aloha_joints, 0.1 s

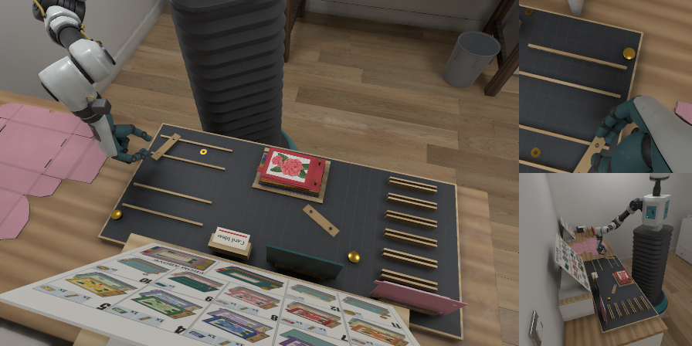R joints -8 47 115 56 -86 76, 356 -330 90, -19 67 -72, 54 -54 -65, 20, tips 15 29 125, 24 64 125, 6 64 126, -10 40 66, -21 39 60. Torso joints 428. Base. Camera 915 -210 725, -51 16 -85, 33 94 -3
[-0.132, 0.828, 2.009, 0.975, -1.500, 1.332, 0.20, 0.015, 0.029, 0.125, 0.024, 0.064, 0.125, 0.006, 0.064, 0.126, -0.010, 0.040, 0.066, -0.021, 0.039, 0.060, 0.428, 0.000, 0.000, 0.000]

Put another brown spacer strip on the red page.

[-0.160, 0.816, 2.042, 0.921, -1.459, 1.186, 0.20, 0.015, 0.029, 0.124, 0.024, 0.064, 0.125, 0.006, 0.064, 0.126, -0.010, 0.040, 0.066, -0.021, 0.039, 0.060, 0.428, 0.000, 0.000, 0.000]
